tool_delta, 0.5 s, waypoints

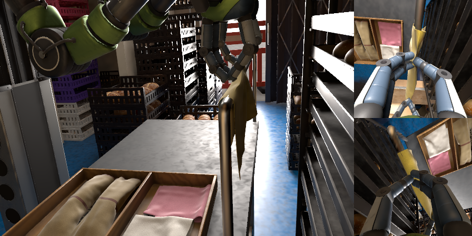R 83 80 517, 0 100 0, -82 0 58, 0, tips 0 -7 145, 12 3 146, -12 3 146. L 133 78 686, 0 100 0, 96 0 -28, 0, tips 0 8 144, 12 -6 145, -12 -3 146. Base. Camera 470, -2 29 96, 100 8 0

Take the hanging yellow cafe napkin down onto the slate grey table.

R446517494494478486538t500480501i500524500m500524500 L549504456501519500500t500492496i500505498m500507496 B500500500
